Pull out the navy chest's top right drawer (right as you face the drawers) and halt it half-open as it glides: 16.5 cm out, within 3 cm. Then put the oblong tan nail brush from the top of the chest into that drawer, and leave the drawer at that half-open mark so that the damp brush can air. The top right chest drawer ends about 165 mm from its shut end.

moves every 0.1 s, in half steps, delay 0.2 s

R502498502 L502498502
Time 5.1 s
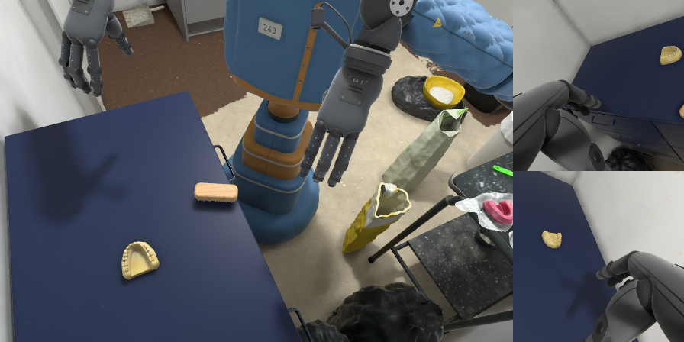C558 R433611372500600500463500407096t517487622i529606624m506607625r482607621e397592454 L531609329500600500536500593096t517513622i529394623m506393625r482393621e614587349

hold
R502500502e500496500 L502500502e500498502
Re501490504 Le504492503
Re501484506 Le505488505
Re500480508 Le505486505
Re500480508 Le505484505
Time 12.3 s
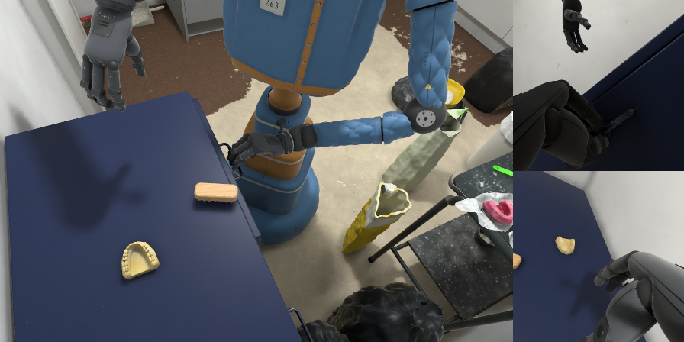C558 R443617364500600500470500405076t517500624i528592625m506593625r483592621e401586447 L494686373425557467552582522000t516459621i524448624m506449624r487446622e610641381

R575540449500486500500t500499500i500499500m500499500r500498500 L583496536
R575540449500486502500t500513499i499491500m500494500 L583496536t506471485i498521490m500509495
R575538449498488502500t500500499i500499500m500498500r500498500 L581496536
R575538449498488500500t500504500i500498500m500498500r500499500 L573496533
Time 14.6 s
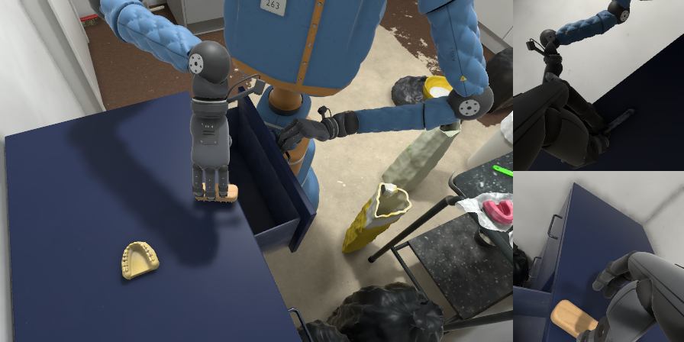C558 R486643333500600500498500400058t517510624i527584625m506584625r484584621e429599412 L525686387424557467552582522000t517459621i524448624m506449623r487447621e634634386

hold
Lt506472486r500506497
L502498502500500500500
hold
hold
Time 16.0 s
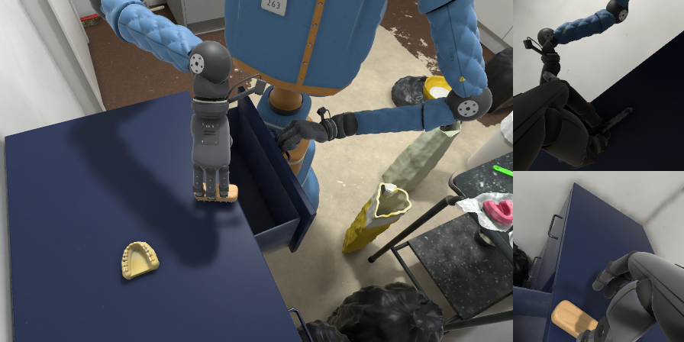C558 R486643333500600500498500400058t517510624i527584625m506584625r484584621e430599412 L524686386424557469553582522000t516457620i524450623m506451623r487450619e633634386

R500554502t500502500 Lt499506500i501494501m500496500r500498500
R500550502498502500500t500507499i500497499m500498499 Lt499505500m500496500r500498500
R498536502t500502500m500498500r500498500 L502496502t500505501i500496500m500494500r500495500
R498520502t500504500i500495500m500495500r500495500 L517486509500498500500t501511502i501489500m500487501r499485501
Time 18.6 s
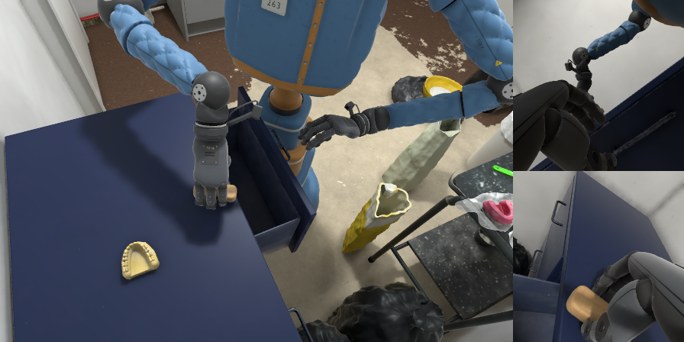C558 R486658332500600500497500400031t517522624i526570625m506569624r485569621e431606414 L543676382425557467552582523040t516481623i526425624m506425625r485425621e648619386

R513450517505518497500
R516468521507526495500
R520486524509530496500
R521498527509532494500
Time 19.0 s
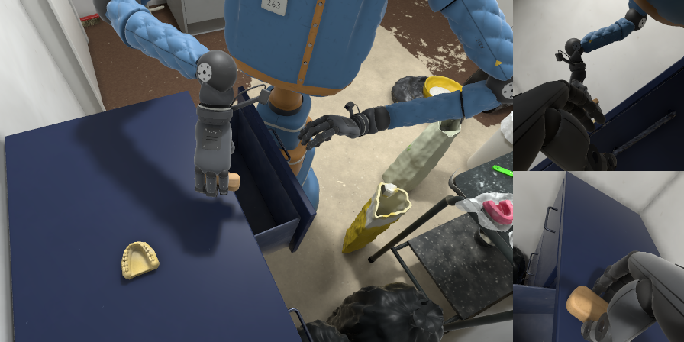C558 R488647335502600502487502401031t517522624i526570625m506569624r485569621e431601412 L543676382425557467552582523040t516481623i526425624m506425625r485425621e649619386

R521498527509532494500
R521498529509532494500e527514489
R521498529509532494500
R519498526509532496500e523498486
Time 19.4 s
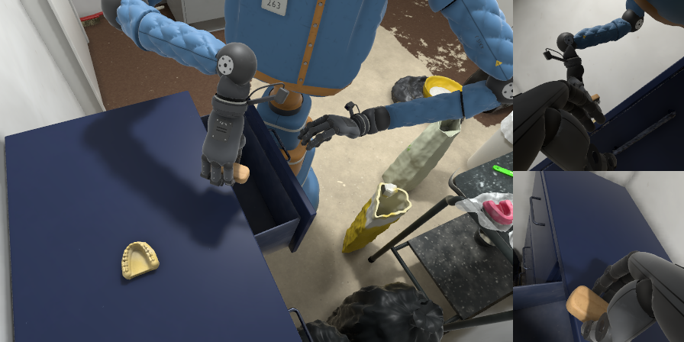C558 R493647340508599508463511408031t517522624i526570625m506569624r485569621e435602409 L543676382425557467552582523040t516481623i526425624m506425625r485425621e649619386

R519498526509532496500e520484483
R521498527509530494500e518478483
R519498526509530494500e515482487
R519506528509532494500e519488487
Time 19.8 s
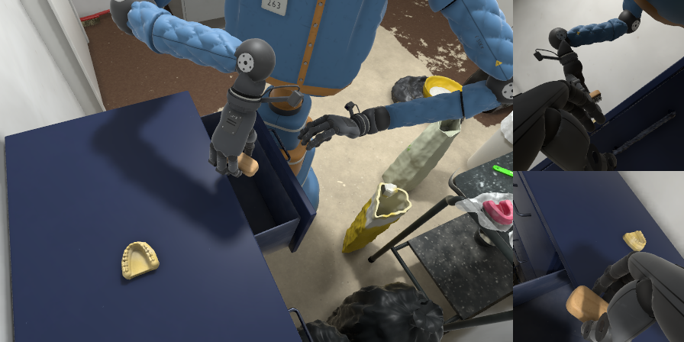C558 R498647346515598512442519421031t517522624i526570625m506569624r485569621e440602406 L543676382425557467552582523040t516481623i526425624m506425625r485425621e648619386

R519516528509532494500e516488489
R521522529507532493500e516494491
R519526526507532493500e518498491
R517526526509530496500e518496491
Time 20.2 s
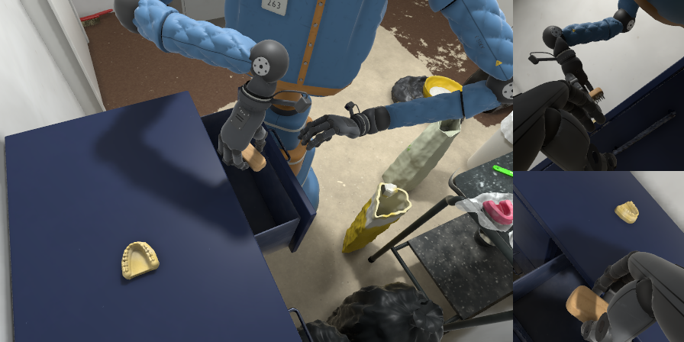C558 R503650352523596514426527439031t517522624i526570625m506569624r485569621e444599403 L543676382425557467552582523040t516481623i526425624m506425625r485425621e648619386

R516522523507526495500e516496493
R511516518505520495500t501519495r500498500e511502496
R508510514505512497500
R504504509502506498500
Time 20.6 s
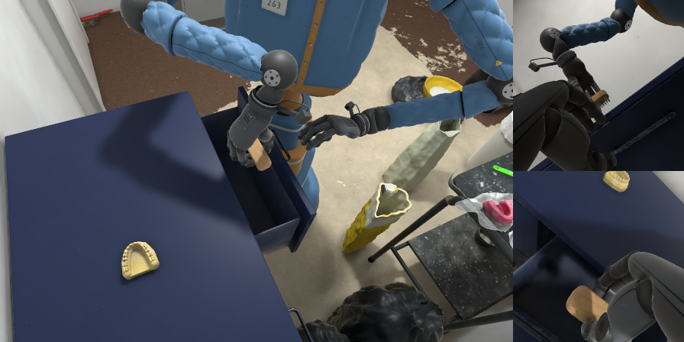C558 R507656356530594514415533458031t517522624i526570625m506569624r485569621e447598402 L544676382425557467552582523040t516481623i526425624m506425625r485425621e648619386

hold
hold
R499518504500500502500
R499540506499500506500
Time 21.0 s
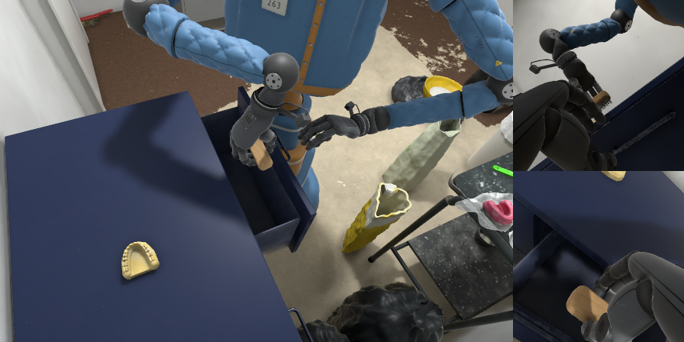C558 R508657357532594514414535463031t517522624i526570625m506570625r485569621e448599402 L543676382425557467552582523040t516481623i526425624m506425625r485425621e648619386

R498558508497500507500
R497570507494500509500
R492578511494500511500
R488582512494500511500
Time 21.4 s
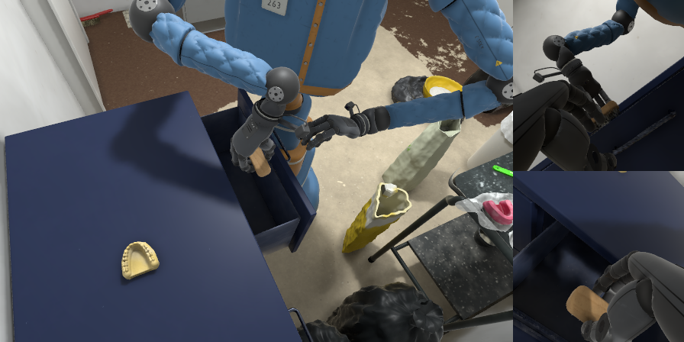C558 R508668358528595512412530462031t517522624i526570625m506570625r485569621e450603402 L543676382425557467552582523040t516481623i526425624m506425625r485425621e648619386

R483582513494500511500
R479582512496500511500
R476580510497500507500
R468578506497500506500
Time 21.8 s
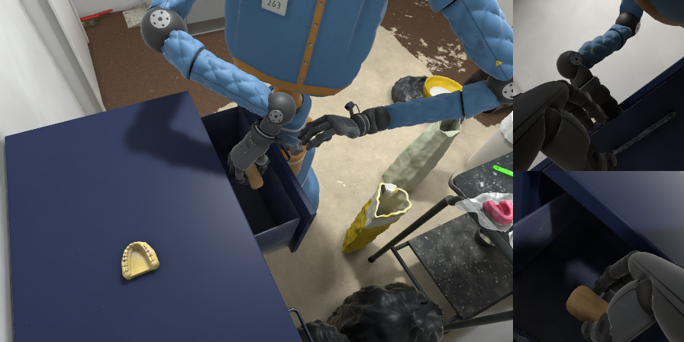C558 R505687360519598508410521461031t517522624i526570625m506570625r485569621e454611404 L543676382425557467552582523040t516481623i526425624m506425625r485425621e648619386

R459574502497500504500e500538520
R453570499497500504500
R448566494497500506500
R445562489495500507500
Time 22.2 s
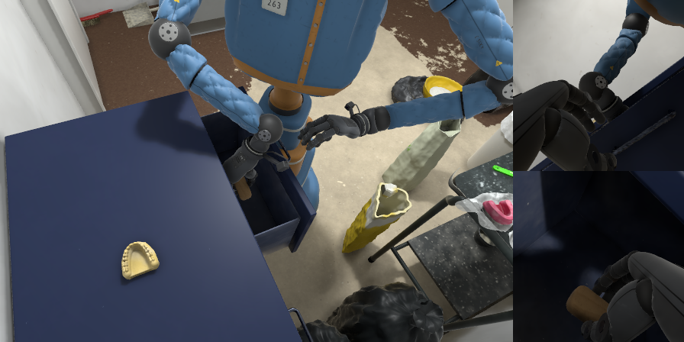C558 R497705360515599507410517461031t517522624i526570625m506570625r485569621e455619408 L543676382425557467552582523040t516481623i526425624m506425625r485425621e648619386

R449564490494500511500
R453564491493500515500
R467558494493500515500
R478550496494500511500e548542524
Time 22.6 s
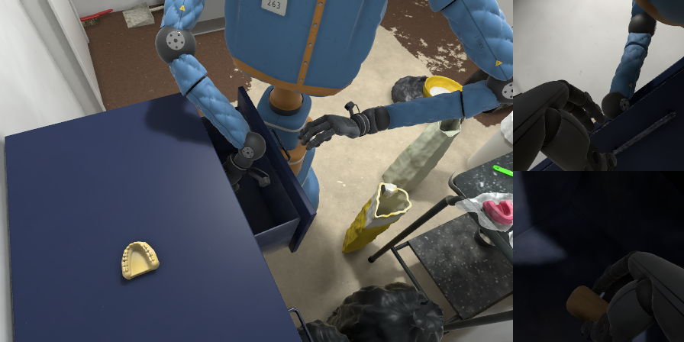C558 R485720358508600504409509460031t517522624i526570625m506570625r485569621e457625411 L543676382425557467552582523040t516481623i526425624m506425625r485425621e649619386

R490536500495500507500e540538524
R495524503497500504500e531524516
R500516502e524516511
R498512502e519512508
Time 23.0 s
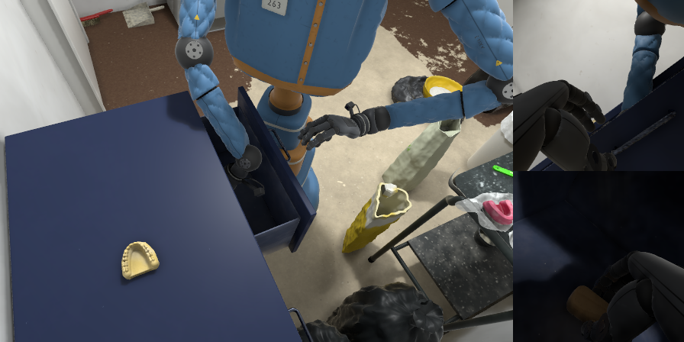C558 R481731357500600500408500460031t517522624i526570625m506570625r485569621e467633416 L544676382425557467552582523040t516481623i526425624m506425625r485425621e648619386

hold
R500498502
hold
hold
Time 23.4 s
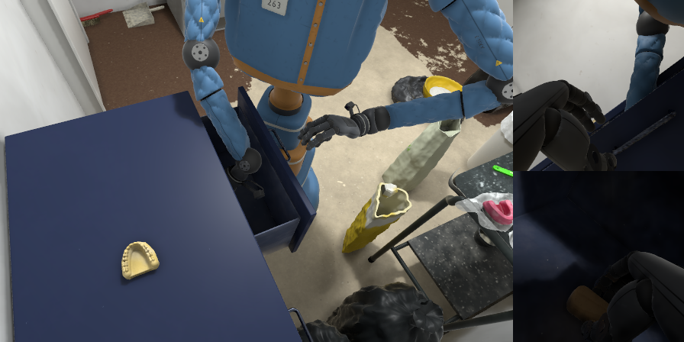C558 R480733356500600500408500460031t517522624i526570625m506570625r485569621e470635418 L543676382425557467552582523040t516481623i526425624m506425625r485425621e648619386

Rt501509498i500495499m500497499r500499500
Rt501500500i500499500m500499500r500499500
Rt500499500i500501500m500501500r500501500
Rt500499500i500502500m500502500r500502500
Rt500499500i500503500m500503500r500503500
Rt500498500i500503500m500503500r500504500
Rt500494500i501507500m500506500r499508500
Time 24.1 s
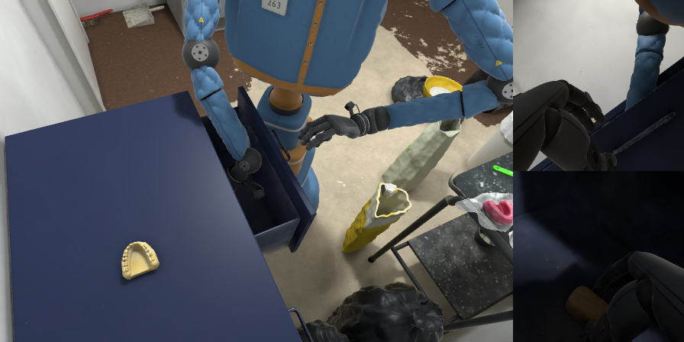C558 R480733356500600500408500460035t517520624i526571625m506571625r485570621e470636418 L543676382425557467552582523040t516481623i526425624m506425625r485425621e648619386

Rt500495500i501505500
Rt500497500m500504500
Rr500501499
hold
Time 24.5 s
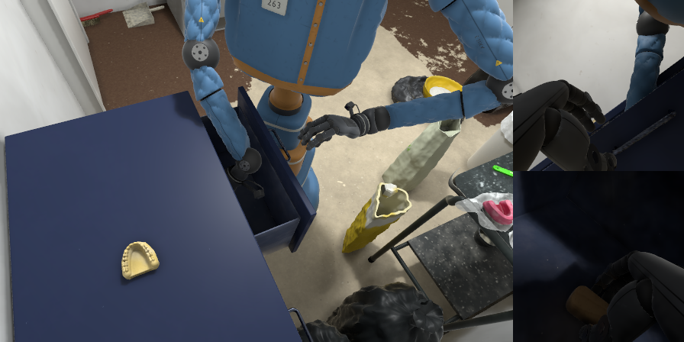C558 R480733356500600500408500460045t517516624i526577625m506576625r485577622e470635418 L543676382425557467552582523040t516481623i526425624m506425625r485425621e648619386

hold
R501490504
R503476505
R506462503501500496500
R509452506503500493500
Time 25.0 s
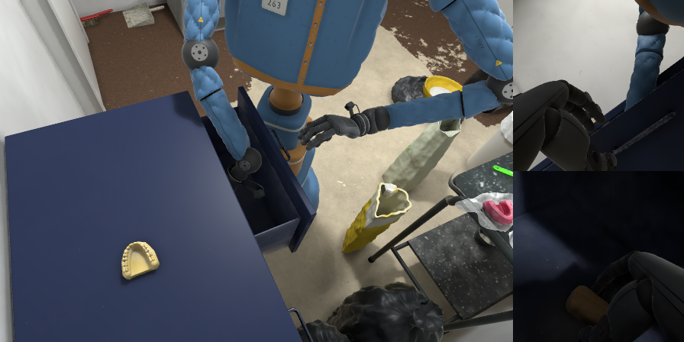C558 R481733357500600500408500460046t517515624i526578625m506578625r485578621e469635417 L543676382425557467552582523040t516481623i526425624m506425625r485425621e648619386

R521442508506500489500
R537434511507500485500
R548428513507500485500
R554424515504500489500
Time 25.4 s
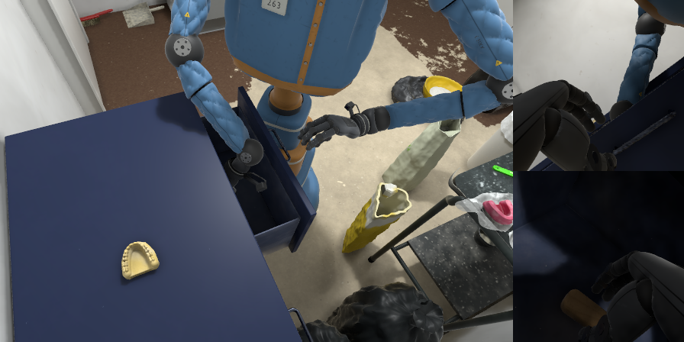C558 R484723358505600502409506460046t517515624i526578625m506578625r485578621e460631415 L543676382425557467552582523040t516481623i526425624m506425625r485425621e648619386

R556422515503500493500
R553420510503500494500
R546416505503500494500e503478482
R537412499503500493500e499476484
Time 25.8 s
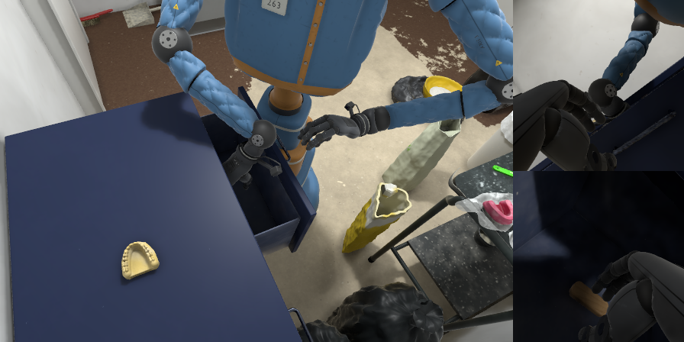C558 R496706361514599506409515460046t517515624i526578625m506578625r485578621e455625412 L543676382425557467552582523040t516481623i526425624m506425625r485425621e648619386

R529410496504500491500
R522406494506500489500
R516406493506500489500
R510404492507500487500e484446477
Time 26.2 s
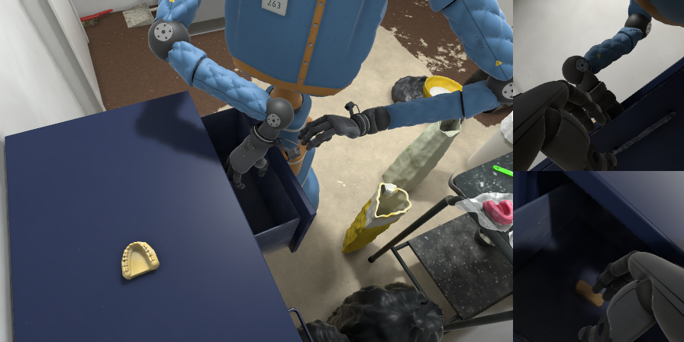C558 R505687360519598508410521461046t517515624i526578625m506578625r485578621e454619408 L543676382425557467552582523040t516481623i526425624m506425625r485425621e648619386

R505404493507500487500e482438478
R501402494504500489500e479426480
R500406498503500493500e482412478
R498412502e487410481
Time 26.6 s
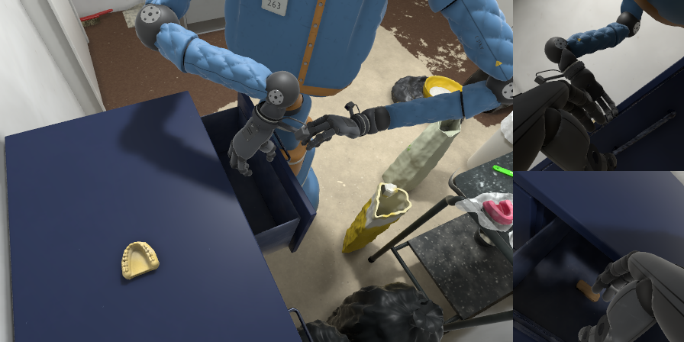C558 R508668358527595512412530462046t517515624i526578625m506578625r485578621e451608404 L543676382425557467552582523040t516481623i526425624m506425625r485425621e648619386

R497426504e492428488
R500444502e497448493
R500466502e501468496
Re498484500
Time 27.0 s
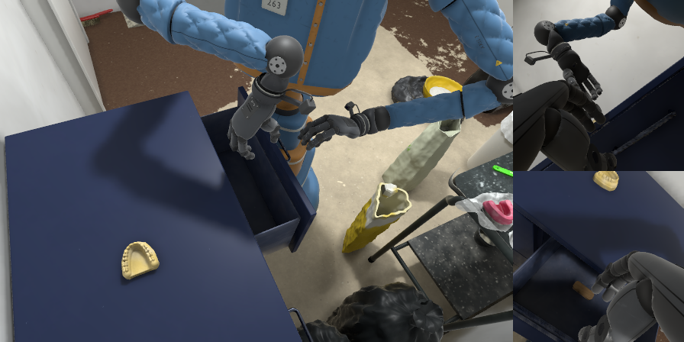C558 R508647358531594514414534463046t517515624i526578625m506578625r485578621e447589400 L543676382425557467552582523040t516481623i526425624m506425625r485425621e648619386

hold
hold
hold
hold
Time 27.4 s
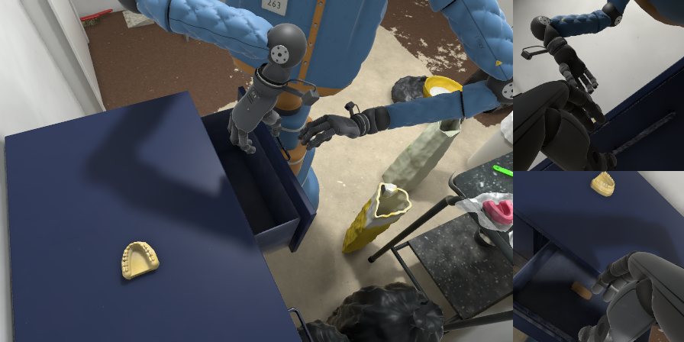C558 R508643358531594514414534463046t517515624i526578625m506578625r485578621e447585399 L543676382425557467552582523040t516481623i526425624m506425625r485425621e648619386

hold
hold
hold
hold
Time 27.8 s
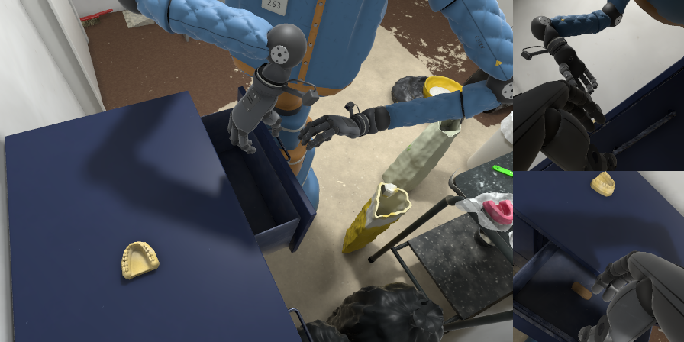C558 R508643358531594514414534463046t517515624i526578625m506578625r485578621e447585399 L543676382425557467552582523040t516481623i526425624m506425625r485425621e648619386

hold
hold
hold
hold
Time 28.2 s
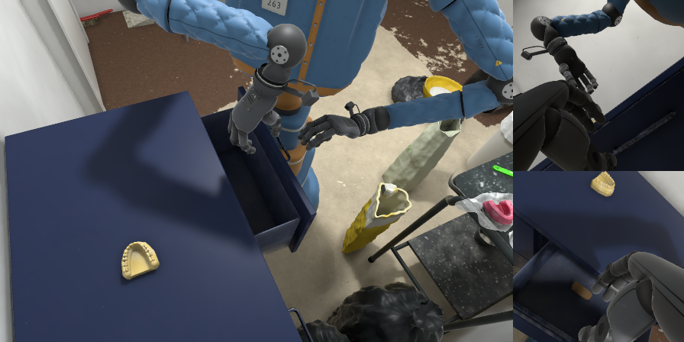C558 R508643358531594514414534463046t517515624i526578625m506578625r485578621e447585399 L543676382425557467552582523040t516481623i526425624m506425625r485425621e648619386

done
